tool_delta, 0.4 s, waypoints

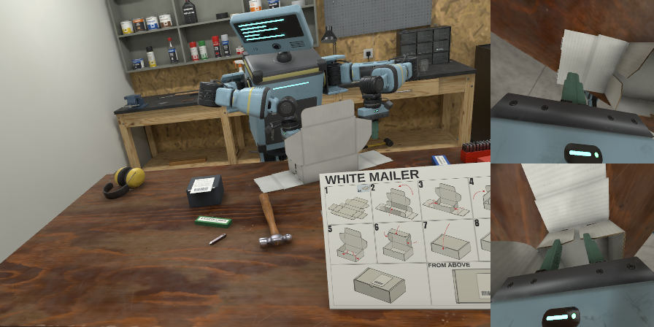R 112 550 1361, 3 100 -7, -22 7 97, 42. L 454 539 1462, 1 100 -8, -97 -1 -23, 0. Base. Camera 633, -6 37 93, 99 15 0

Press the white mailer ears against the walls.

R502501513498501500501 L489451518500491499501 B500500500
